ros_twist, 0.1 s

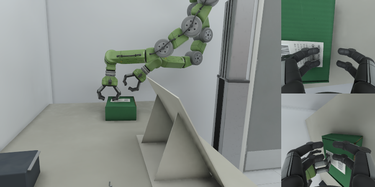R 526 19 142, 72 11 -68, -68 -8 -73, 20, tips 18 -18 131, 18 18 130, -18 18 130, -18 -18 130. L 608 147 79, 8 2 -100, 96 26 9, 43, tips 18 30 130, 18 -29 130, -18 -28 131, -18 30 131. Base. Camera 254 1304 364, 14 -97 -20, -99 -14 1

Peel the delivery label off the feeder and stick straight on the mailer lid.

right_twist: {linear: {x: 0.084, y: -0.184, z: -0.001}, angular: {x: -0.09, y: 0.47, z: -0.28}}
right_gripper: {position: 0.020}
right_thumb: {thumb_x: 0.000, thumb_y: 0.000, thumb_z: 0.000}
right_index: {index_x: 0.000, index_y: 0.000, index_z: 0.000}
right_middle: {middle_x: 0.000, middle_y: 0.000, middle_z: 0.000}
right_ring: {ring_x: 0.000, ring_y: 0.000, ring_z: 0.000}
left_twist: {linear: {x: -0.043, y: -0.011, z: 0.011}, angular: {x: 0.09, y: -0.27, z: 0.00}}
left_gripper: {position: 0.046}
left_thumb: {thumb_x: 0.000, thumb_y: 0.000, thumb_z: 0.000}
left_index: {index_x: 0.000, index_y: 0.000, index_z: 0.000}
left_middle: {middle_x: 0.000, middle_y: 0.000, middle_z: 0.000}
left_ring: {ring_x: 0.000, ring_y: 0.000, ring_z: 0.000}
cmd_vel: {linear: {x: 0.000, y: 0.000}, angular: {z: 0.00}}
